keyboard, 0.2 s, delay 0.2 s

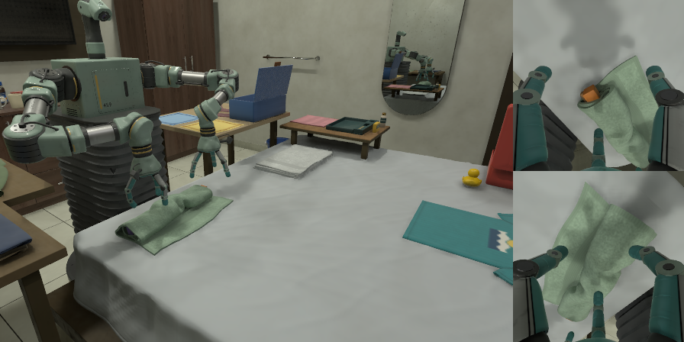R -342 477 950, 9 99 -5, -85 10 52, 100, tips 0 -58 147, 50 29 147, -51 29 146. L -183 487 1222, 4 100 -2, 85 -5 -52, 142, tips 0 82 147, 71 -41 146, -71 -41 146. Base. Camera 597, 0 37 93, 100 0 0

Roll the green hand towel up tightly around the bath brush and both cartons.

L> d8 f27 w12
